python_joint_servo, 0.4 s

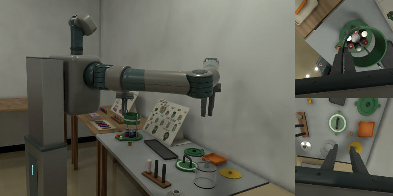R joints 89 73 -77 103 -88 102 -46, 533 -506 1077, 0 0 -100, 97 -26 0, 37. L joints 89 41 -99 116 86 -82 -63, 533 184 941, -1 0 -100, 67 -74 -1, 4. Torso joints 746. Base. Camera -546 -1138 1348, 70 70 -16, 71 -70 4
right.servo_j([1.552, 1.275, -1.337, 1.790, -1.530, 1.778, -0.794])
right.gripper.move(0.037)
left.servo_j([1.556, 0.719, -1.725, 2.018, 1.499, -1.431, -1.103])
left.gripper.move(0.004)
torso.move(0.746)
base.move(0.000, 0.000, 0.000)

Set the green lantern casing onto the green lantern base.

left.servo_j([1.483, 0.709, -1.764, 1.993, 1.411, -1.370, -1.102])
left.gripper.move(0.000)
